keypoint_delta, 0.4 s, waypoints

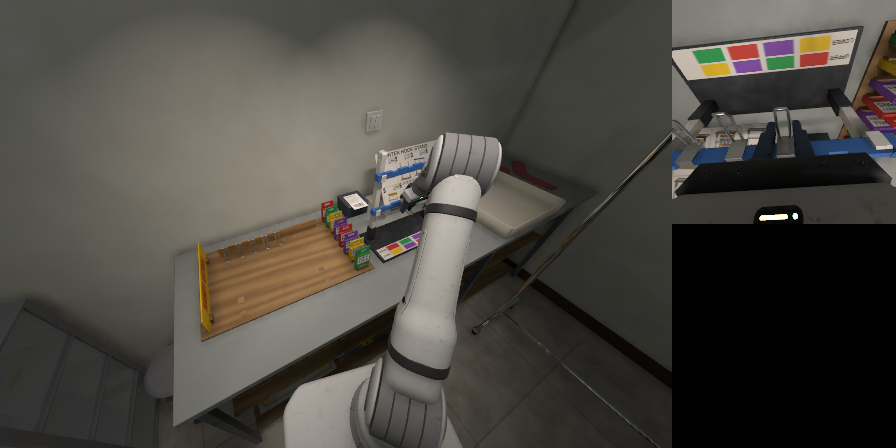R 283 552 722, -15 94 31, -89 1 -46, 24. Base. Head -14 41. Camera 715, 0 66 75, 100 0 0

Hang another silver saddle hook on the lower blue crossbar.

R501500500510500504489500493 B500500500 E500500
